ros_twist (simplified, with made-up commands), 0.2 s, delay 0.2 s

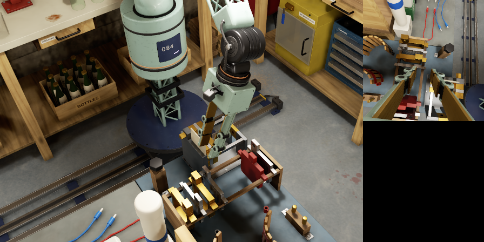R 887 -275 249, -2 -32 -95, -100 1 2, 44. Base. Camera 1597 -715 1227, -62 31 -72, 52 85 -8

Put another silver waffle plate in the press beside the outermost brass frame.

twist: {linear: {x: 0.005, y: -0.003, z: -0.129}, angular: {x: 0.00, y: 0.00, z: 0.00}}
gripper: {position: 0.044}
cmd_vel: {linear: {x: 0.000, y: 0.000}, angular: {z: 0.00}}
